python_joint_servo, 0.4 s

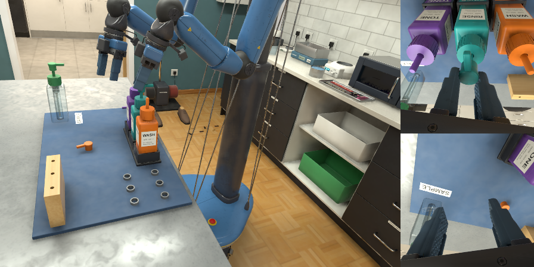R joints -20 15 103 0 -103 0, 533 -50 195, 24 9 -97, -34 94 0, 58. L joints -6 6 120 6 -106 -15, 503 146 228, 33 -14 -93, 41 91 1, 23. Torso joints 832. Base. Camera 830 881 532, -54 -68 -50, -82 57 12
right.servo_j([-0.348, 0.259, 1.793, 0.004, -1.790, 0.001])
right.gripper.move(0.058)
left.servo_j([-0.108, 0.107, 2.092, 0.106, -1.846, -0.263])
left.gripper.move(0.023)
torso.move(0.832)
base.move(0.000, 0.000, 0.000)

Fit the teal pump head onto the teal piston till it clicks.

right.servo_j([-0.349, 0.258, 1.800, 0.003, -1.795, 0.001])
left.servo_j([-0.113, 0.113, 2.094, 0.102, -1.870, -0.259])
left.gripper.move(0.042)
